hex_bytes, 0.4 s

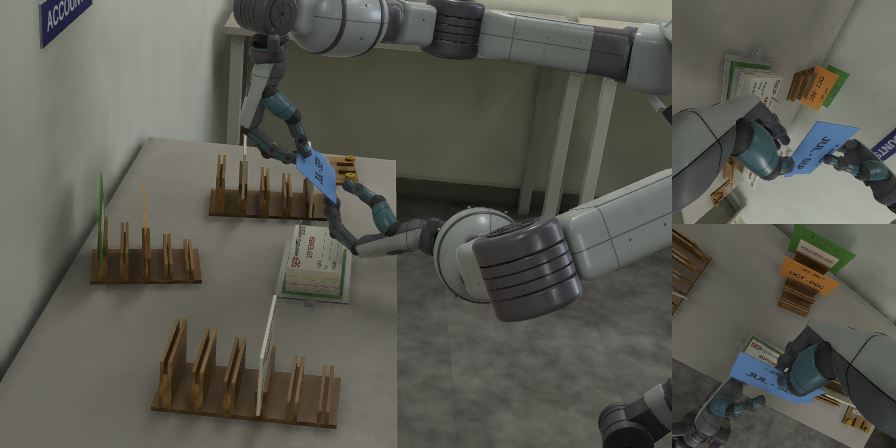R -10 675 1729, 70 71 -3, -71 70 3, 0, tips 20 50 152, 33 65 154, 7 67 154. L 73 752 1721, -64 -45 62, 59 -81 2, 23, tips 21 -36 153, 29 -80 155, 6 -79 154. Base. Camera 907, 4 42 91, 100 -8 0

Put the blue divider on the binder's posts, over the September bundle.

800800800800800800FFF8008008008008008008008008008C781D91E7E7802812CE3800800800800800800800800800800800800
